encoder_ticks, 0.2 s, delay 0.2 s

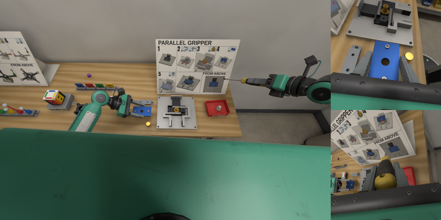R joints 89 93 -106 128 86 -25 -147, 494 -349 240, 60 51 -62, 17 -84 -52, 33. L joints -4 29 -11 115 78 -78 115, 418 150 56, 5 -81 -58, -100 -6 0, 57. Torso joints 707. Base. Head 4 63. Camera 116 3 677, 45 3 -89, 6 -100 0
3056,3109,841,3509,3022,1767,372,33,1998,2381,1927,3354,2932,1157,3351,57,707,0,0,2048,2089,2765

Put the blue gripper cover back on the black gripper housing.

3055,3109,840,3508,3022,1770,372,0,2028,2317,1854,3430,2834,1149,3472,47,708,0,0,2048,2087,2764
